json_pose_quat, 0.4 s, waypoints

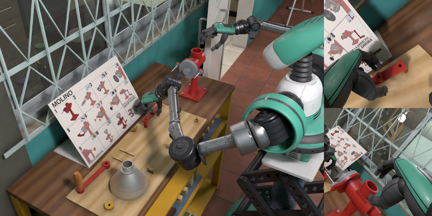R 516 -178 284, 46 39 -80, 61 52 60, 50, tips 15 15 124, 24 79 125, 6 80 125, -10 40 66, -21 39 59. L 596 144 57, 0 0 -100, -99 -13 0, 48, tips 15 -16 124, 23 -79 125, 6 -78 125, -10 -40 66, -21 -39 59. Base. Camera -166 1081 1024, 47 -63 -62, -80 -60 0
{"right": {"position": [0.516, -0.178, 0.284], "rotation": [0.135, 0.397, 0.860, 0.289], "gripper": 0.050, "thumb": [0.015, 0.015, 0.124], "index": [0.024, 0.079, 0.125], "middle": [0.006, 0.080, 0.125], "ring": [-0.010, 0.040, 0.066], "little": [-0.021, 0.039, 0.059]}, "left": {"position": [0.596, 0.144, 0.057], "rotation": [0.001, -0.751, 0.660, -0.001], "gripper": 0.048, "thumb": [0.015, -0.016, 0.124], "index": [0.023, -0.079, 0.125], "middle": [0.006, -0.078, 0.125], "ring": [-0.010, -0.040, 0.066], "little": [-0.021, -0.039, 0.059]}, "base": [0.000, 0.000, 0.000]}

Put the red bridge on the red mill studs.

{"right": {"thumb": [0.015, 0.014, 0.124], "ring": [-0.010, 0.040, 0.067]}, "left": {"position": [0.597, 0.144, 0.052], "gripper": 0.044, "thumb": [0.015, -0.020, 0.124], "index": [0.023, -0.076, 0.125], "middle": [0.006, -0.076, 0.125]}}
